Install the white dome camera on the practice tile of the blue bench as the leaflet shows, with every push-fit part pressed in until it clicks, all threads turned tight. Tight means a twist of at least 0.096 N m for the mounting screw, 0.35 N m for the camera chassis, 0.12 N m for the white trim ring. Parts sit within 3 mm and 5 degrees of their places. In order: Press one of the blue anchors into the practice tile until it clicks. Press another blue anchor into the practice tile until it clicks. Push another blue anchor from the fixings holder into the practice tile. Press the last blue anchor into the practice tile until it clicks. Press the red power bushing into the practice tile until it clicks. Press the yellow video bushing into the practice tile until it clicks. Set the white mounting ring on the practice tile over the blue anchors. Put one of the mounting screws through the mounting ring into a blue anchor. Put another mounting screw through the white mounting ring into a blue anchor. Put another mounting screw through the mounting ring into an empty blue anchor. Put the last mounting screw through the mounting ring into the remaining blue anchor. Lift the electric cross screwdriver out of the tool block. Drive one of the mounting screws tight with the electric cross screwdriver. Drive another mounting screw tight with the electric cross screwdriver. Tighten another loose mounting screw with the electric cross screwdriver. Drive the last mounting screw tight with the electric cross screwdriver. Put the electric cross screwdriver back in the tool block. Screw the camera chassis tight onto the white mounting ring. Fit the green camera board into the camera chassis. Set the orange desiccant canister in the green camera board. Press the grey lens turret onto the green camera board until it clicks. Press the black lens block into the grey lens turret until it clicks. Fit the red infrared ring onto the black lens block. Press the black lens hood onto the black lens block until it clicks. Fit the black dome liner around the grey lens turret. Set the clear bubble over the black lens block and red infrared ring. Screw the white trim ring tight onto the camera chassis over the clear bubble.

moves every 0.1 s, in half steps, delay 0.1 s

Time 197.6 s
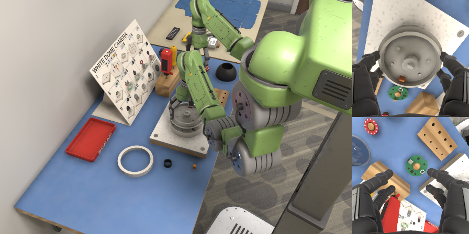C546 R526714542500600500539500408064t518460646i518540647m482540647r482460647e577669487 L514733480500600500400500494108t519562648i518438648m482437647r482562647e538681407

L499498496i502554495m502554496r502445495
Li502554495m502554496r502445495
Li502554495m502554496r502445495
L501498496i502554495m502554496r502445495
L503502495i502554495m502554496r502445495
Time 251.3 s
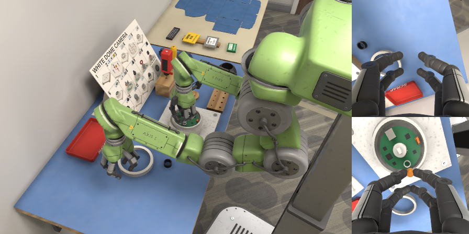C546 R508728468500600500570500429008t518488646i518512647m482506646r482494645e582682459 L457718401500600500423500436027t519522647i518478646m482479646r482522647e530672381

R502522501500500502500
R502512500
R504506499
R504504499
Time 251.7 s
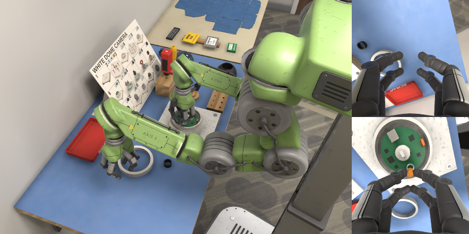C546 R508730468500600500570500429008t518488646i518512647m482506646r482494645e583684459 L458718401500600500423500436027t519522647i518478646m482479646r482522647e530672381

hold
hold
hold
R504500501493500506500
R505500503487500513500
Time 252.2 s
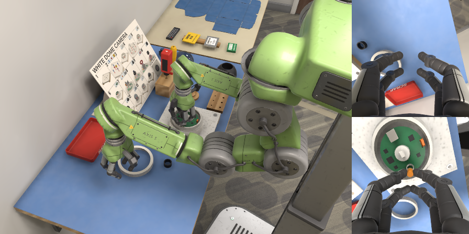C546 R508730468499600499570500429008t518488646i518512647m482506646r482494645e584684459 L457718401500600500423500436027t519522647i518478646m482479646r482522647e530672381

R507502504483500516500
R507502504481500517500
R505506505487500513500
R503506503492500508500
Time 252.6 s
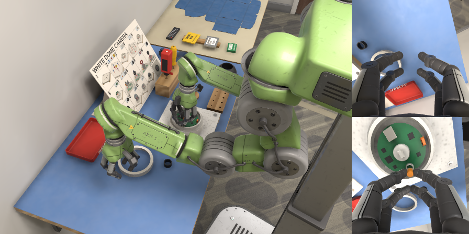C546 R509731468489599487570499429008t518488646i518512647m482506646r482494645e589688460 L458718401500600500423500436027t519522647i518478646m482479646r482522647e530672381

R502506500
R502506500
R502504500
R502504501
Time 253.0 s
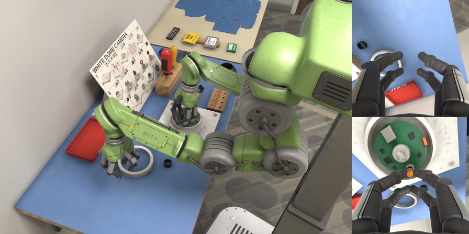C546 R508733469486598485571499429008t518488646i518512647m482506646r482494645e590688460 L457718401500600500423500436027t519522647i518478646m482479646r482522647e530672381

R504502501
R504500501
R504498501
R505500503
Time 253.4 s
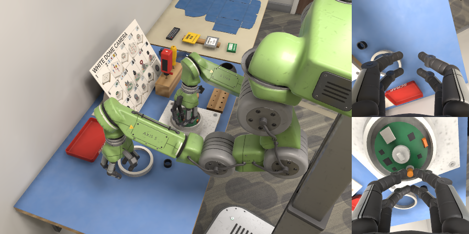C546 R509733469486598485571499429008t518488646i518512647m482506646r482494645e591689460 L458718401500600500423500436027t519522647i518478646m482479646r482522647e530672381

R502502501503500497500
R500504498507500494500
R497504495512500489500
R496506493517500484500
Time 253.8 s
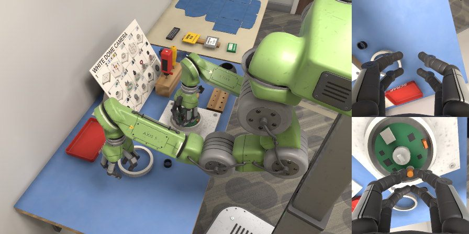C546 R509734469489599488570499429008t518488646i518512647m482506646r482494645e589688460 L458718401500600500423500436027t519522647i518478646m482479646r482522647e530672381

R496506493517500484500
R499506494515500484500
R501504498
R502502500
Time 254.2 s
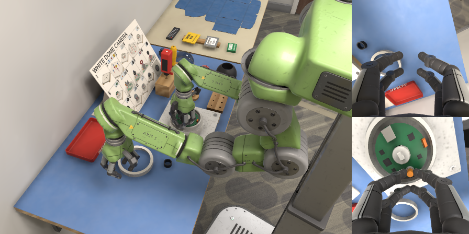C546 R508735468501600500570499429008t518488646i518512647m482506646r482494645e583686459 L457718401500600500423500436027t519522647i518478646m482479646r482522647e530672381

hold
hold
hold
hold
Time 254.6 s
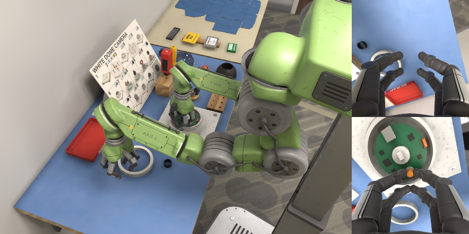C546 R508736468501600500570499429008t518488646i518512647m482506646r482494645e583686459 L457718401500600500423500436027t519522647i518478646m482479646r482522647e530672381

R502500500t500505498i500493497m500494497r500506497
Rt500499500i500499500m500499500r500501500
Ri500501500m500501500r500499500
Rt500498500i500502500m500502500r500498500
R502498501t500498500i500502500m500502500r500498500
R502496501t500497500i500503500m500503500r500497500
R502490500t500493500i500507500m500511500r500489500
R502484500t500495500i500506500m500511500r500489500
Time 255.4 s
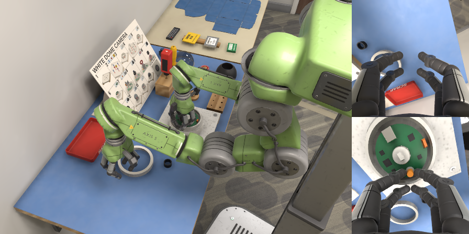C546 R508735468501600499570499429015t518484647i518515647m482509646r482491646e583686459 L457718401500600500423500436027t519522647i518478646m482479646r482522647e530672381

R502480500
R502480500m500505501r500495501
R502486500
hold
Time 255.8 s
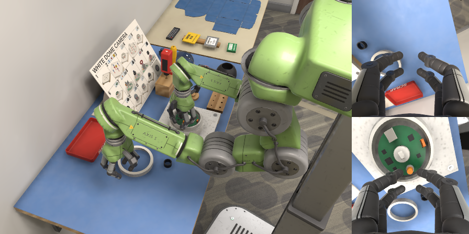C546 R508732468501600500570499429025t518480647i518520647m482520647r482480646e583684459 L457718401500600500423500436027t519522647i518478646m482479646r482522647e530672381

Rm500501500
hold
R502498501t500498500i500502500m500503500r500497500
R506488507500504500500t500492500i500508500m500508500r500492500
R508480515500510500500t500487500i500513500m500513500r500487500
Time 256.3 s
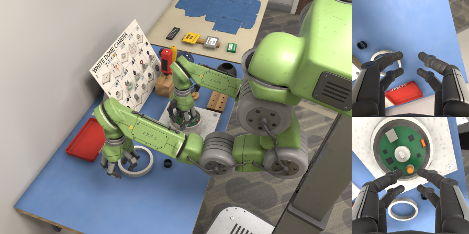C546 R508731469501600499570499428029t518477647i518522647m482523647r482478647e583684459 L457718401500600500423500436027t519522647i518478646m482479646r482522647e530672381

R508482515500526500500t500486500i500514500m500514500r500486500
R507492511502542500500
R506496507502556500500
R506496509500562500500
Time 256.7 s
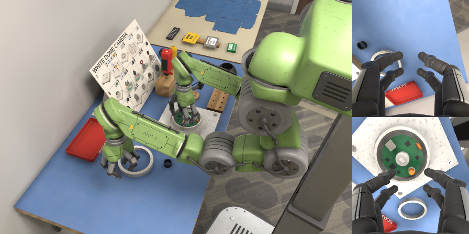C546 R509728471501600500548500412055t518464647i518535647m482536647r482465647e583684460 L458718401500600500423500436027t519522647i518478646m482479646r482522647e530672381

R507496513500564500500
R508498515500564500500
R508498515500564500500
R510498516500564500500
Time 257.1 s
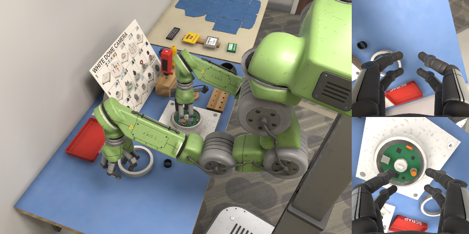C546 R510728474500600499503499400056t518464647i518536647m482536647r482464647e583686461 L457718401500600500423500436027t519522647i518478646m482479646r482522647e530672381

R508496517502564500500
R508498517500564500500e503500503
R508498517500564500500
R510498518500562500500
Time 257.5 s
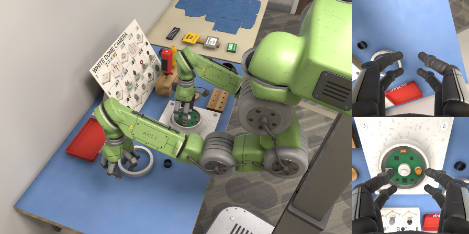C546 R512728477500600499458499409056t518464647i518536647m482536647r482464647e584687461 L457718401500600500423500436027t519522647i518478646m482479646r482522647e530671381

R510498516502562500500
R510496516502564500500
R508498517500564500500
R508498519500564500500
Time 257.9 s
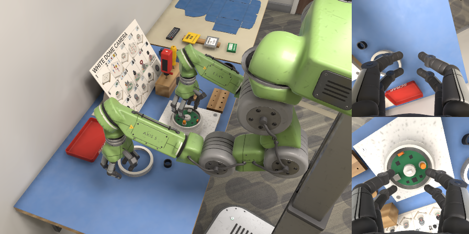C546 R513727481500600500422500437056t518464647i518536647m482536647r482464647e584688462 L457718401500600500423500436027t519522647i518478646m482479646r482522647e530672381

R508496519500564500500e505496503 Le492518502
R510496516500564500500e505490503
R509498514500564500500e505494503
R510498516500564500500e501500504
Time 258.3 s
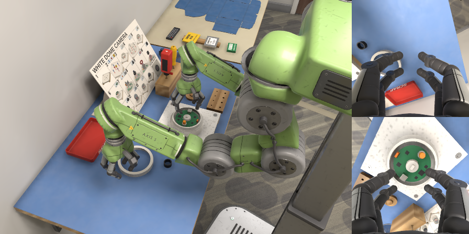C546 R514727485500600500402500479056t518464647i518536647m482536647r482464647e585688463 L457718401500600500423500436027t519522647i518478646m482479646r482522647e530674381

R510498516500564500500e501500504
R508498517502562500500e499500504
R508498517502558500500e501498504
R507498513500552500500e501498504
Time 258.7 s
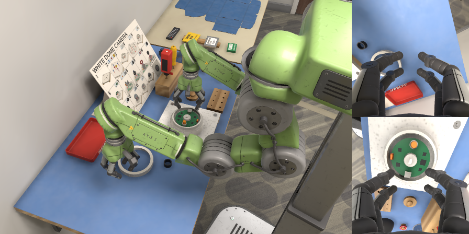C546 R516727488500600500403500523056t518464647i518536647m482536647r482464647e585688464 L458718401500600500423500436027t519522647i518478646m482479646r482522647e530674381

R506498509500540500500
R506498507500530500500
R503498505500516500500
R502498501500506500500
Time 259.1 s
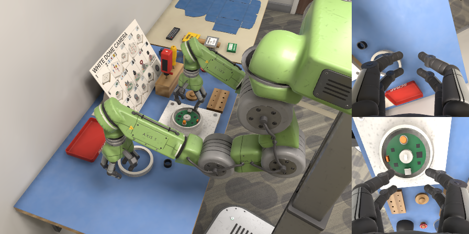C546 R516727490500600500410500545056t518464647i518536647m482536647r482464647e585688464 L457718401500600500423500436027t519522647i518478646m482479646r482522647e530674381

hold
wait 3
R504500499
hold
hold
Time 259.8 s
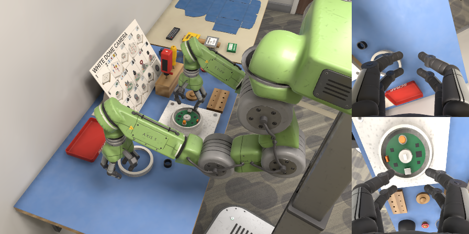C546 R517727490500600500411500545056t518464647i518536647m482536647r482464647e585688464 L457718401500600500423500436027t519522647i518478646m482479646r482522647e530674381

R502498500
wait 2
B501497502
B504491508
B509482518
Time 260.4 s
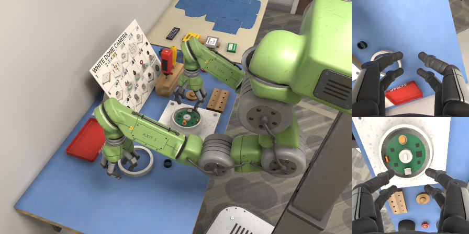C546 R516726490500600500410500544056t518464647i518536647m482536647r482464647e585688465 L458718401500600501423500436027t519522647i518478646m482479646r482522647e530674382

B514472527
B519463536
B523455543
B527449550
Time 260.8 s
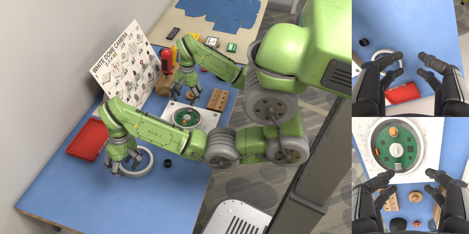C546 R509726500500600500406500533056t518464647i518536647m482536647r482464647e581688480 L462718405500600500431500427027t519522647i518478646m482479646r482522647e535674392

B529444555
B531441559
B533439562
B534438562
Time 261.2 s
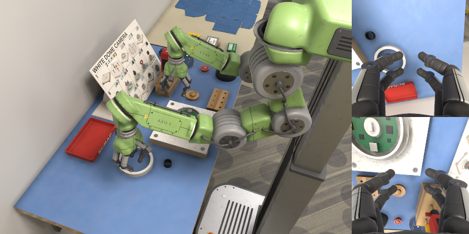C546 R499726510500600500402500519056t518464647i518536647m482536647r482464647e572688504 L466717409500600500443500418027t519522647i518478646m482479646r482522647e540674409

B533439561
B531441558
B529445554
B526451549
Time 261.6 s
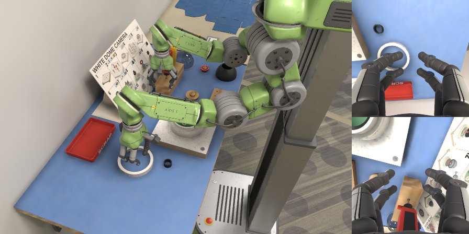C546 R485727521500600500400500502056t518464647i518536647m482536647r482464647e558688527 L469718416500600500457500410027t519522647i518478646m482479646r482522647e543674428

B522458542
B517466534
B512474525
B508484516
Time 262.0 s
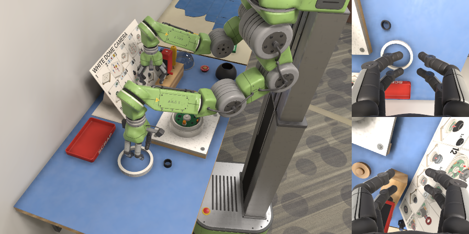C546 R475727526500600500400500492056t518464647i518536647m482536647r482464647e548688539 L471718420500600500467500406027t519522647i518478646m482479646r482522647e544674439

hold
hold
hold
hold
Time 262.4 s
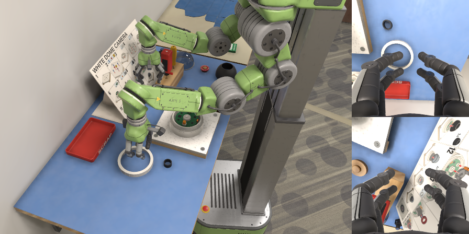C546 R475726526500600500400500491056t518464647i518536647m482536647r482464647e547688540 L471718420500600500468500405027t519522647i518478646m482479646r482522647e543674441

hold
hold
hold
hold
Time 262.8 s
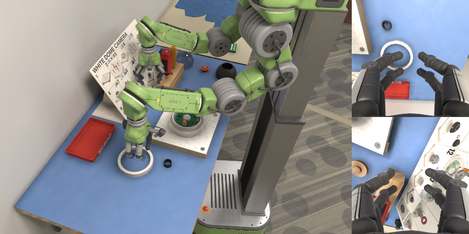C546 R475727526500600500400500491056t518464647i518536647m482536647r482464647e547688540 L471718420500600500468500405027t519522647i518478646m482479646r482522647e543674441

hold
hold
R495480489500502500500
R487460480500504500500
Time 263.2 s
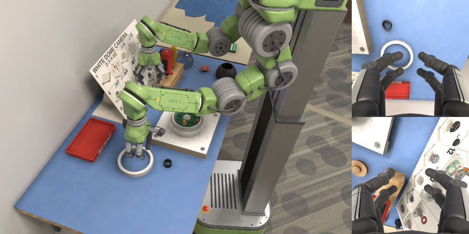C546 R474725525500600500400500491056t518464647i518536647m482536647r482464647e546687540 L471718420500600500468500405027t519522647i518478646m482479646r482522647e543674441

R476440477500506500500
R471426480500506500500
R464408494500508500500
R460402513500510500500
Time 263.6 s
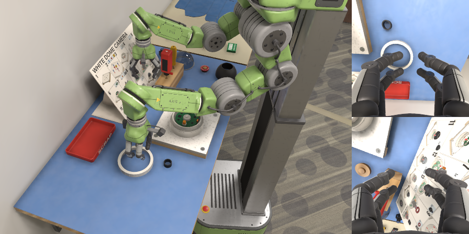C546 R468711521500600501400500496056t518464647i518536647m482536647r482464647e538676538 L471718420500600500468500405027t519522647i518478646m482479646r482522647e543674441

R459406536500518500500
R462414556498524500500
R464426576500528502500
R467434588500530502500
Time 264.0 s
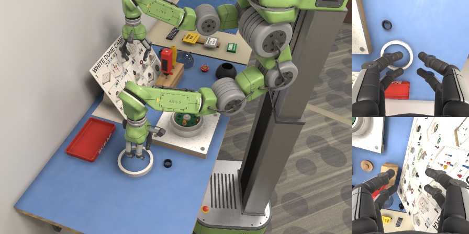C546 R459693532500600500401500511056t518464647i518536647m482536647r482464647e531658540 L471718419500600500468500405027t519522647i518478646m482479646r482522647e543674441

R471444595500528500500
R474450599500524500500
R477458604502522501500
R482466607502522501500
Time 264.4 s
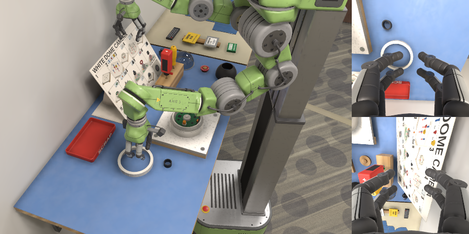C546 R453683552500600500404500529056t518464647i518536647m482536647r482464647e525648548 L471718420500600500468500405027t519522647i518478646m482479646r482522647e543674441

R489476611500524502500
R497486612500524502500
R505500612502520500500
R514510612502514500500e494496545
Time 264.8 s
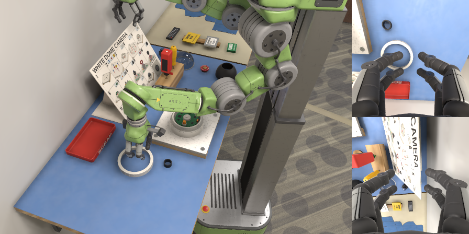C546 R452680575500600500411501545056t518464647i518536647m482536647r482464647e521645557 L471718420500600500468500405027t519522647i518478646m482479646r482522647e543674441

R521522608500508502500e504506544
R528532604500504502500e510514541
R537546598e517520537
R540550591502502501500e522522532
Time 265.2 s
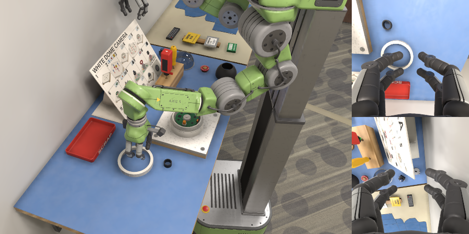C546 R457686597500600499412501548056t518464647i518536647m482536647r482464647e524646566 L471718420500600500468500405027t519522647i518478646m482479646r482522647e543674441

R544558584e521534530 Le498500499
R548562581502502500500
R547566579502502500500
R544570576
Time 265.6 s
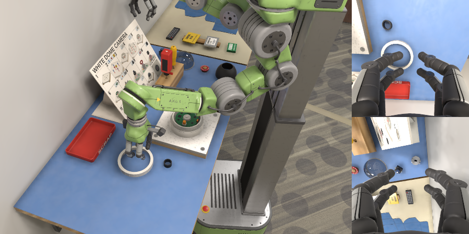C546 R466699615500600499413501550056t518464647i518536647m482536647r482464647e528654572 L471717420500600500468500405027t519522647i518478646m482479646r482522647e543674441

R541576571500502502500
R536580566500504502500
R520590551502510500500
R500594527502516500500
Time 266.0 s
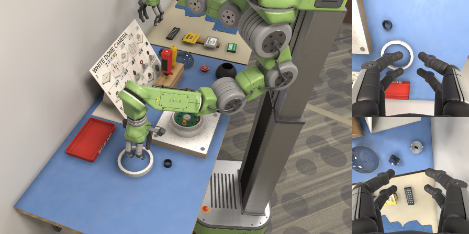C546 R473717629500600499415501553056t518464647i518536647m482536647r482464647e530662578 L471717420500600500468500405027t519522647i518478646m482479646r482522647e543674441

R473586488502522501500
R451576456502522501500
R449570448502516501500
R461568458502510501500
